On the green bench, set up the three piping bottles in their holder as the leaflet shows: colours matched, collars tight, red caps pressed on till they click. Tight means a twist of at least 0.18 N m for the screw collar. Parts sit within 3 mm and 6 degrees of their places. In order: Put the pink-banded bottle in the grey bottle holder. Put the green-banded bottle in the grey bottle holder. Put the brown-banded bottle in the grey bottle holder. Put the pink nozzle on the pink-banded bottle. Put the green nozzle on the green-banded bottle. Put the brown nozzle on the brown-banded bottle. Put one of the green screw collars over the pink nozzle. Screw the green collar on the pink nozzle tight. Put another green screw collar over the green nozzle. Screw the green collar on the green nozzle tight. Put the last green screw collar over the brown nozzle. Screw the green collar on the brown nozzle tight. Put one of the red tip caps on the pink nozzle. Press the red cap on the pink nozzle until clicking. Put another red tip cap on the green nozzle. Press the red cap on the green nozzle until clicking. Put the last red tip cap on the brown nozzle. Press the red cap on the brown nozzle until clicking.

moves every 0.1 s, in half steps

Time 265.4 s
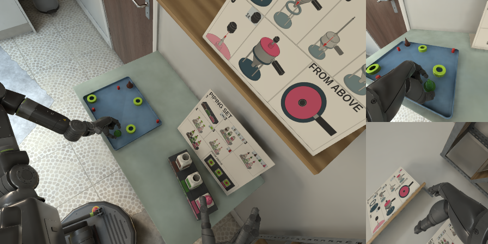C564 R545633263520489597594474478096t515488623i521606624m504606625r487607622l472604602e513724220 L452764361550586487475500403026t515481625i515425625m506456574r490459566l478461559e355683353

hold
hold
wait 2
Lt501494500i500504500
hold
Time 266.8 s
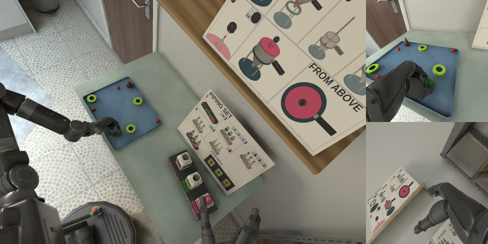C564 R545633263520489597594474478096t515488623i521606624m504606625r487607622l472604602e513724220 L452764361550586487475500403008t515468625i515433626m506456574r490459566l478461559e355683353

Lt500494498i501506498m500500499r500500499l501500499
Lt500490496i501511497m500500497r500500497l501500497
L505486496t500489496i501511497
L511462491t501489497m500500497r500500497l501500497
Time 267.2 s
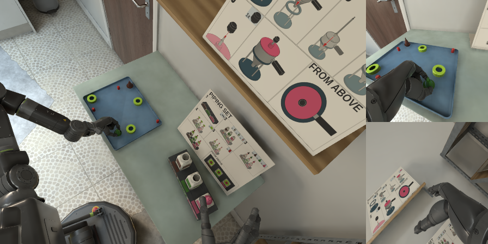C564 R545633263520489597594474478096t515488623i521606624m504606625r487607622l472604602e513724220 L452763360550586487475500403007t514468624i515435625m507456571r490460563l479461557e355683353

L530446480501504502500m500500497r500500497l500500498
L556444464502508504500m500500497l500500498
L580450449502512505500m500500497r500500497l500500498
L594452440502512505500
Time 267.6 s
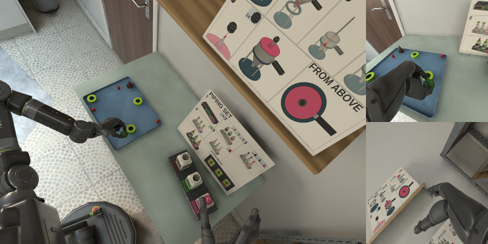C564 R544633263520489597594474478096t515488623i521606624m504606625r487607622l472604602e513724220 L463753353547587486470500404007t514468624i515435625m507456567r490460560l479460554e358689356

L597452439502512505500m500500497r500499497l500499498
L600452435502512504500e611610527
L598452436503512503500m500500497l500499498e629594519
L600452435504512505500m500499498r499499499
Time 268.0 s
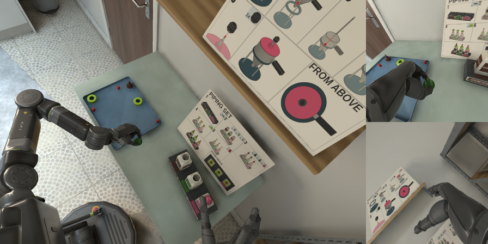C564 R545633263520489597594474478096t515488623i521606624m504606625r487607622l472604602e513724220 L482744342543589483463501407007t514468624i515435625m507456564r490459557l478459552e378709361

L598452436504512505500
L598452436502512505500
L597452437502512504500t502489497m500499499r500499499l500499499
L597452437503512503500e637504473
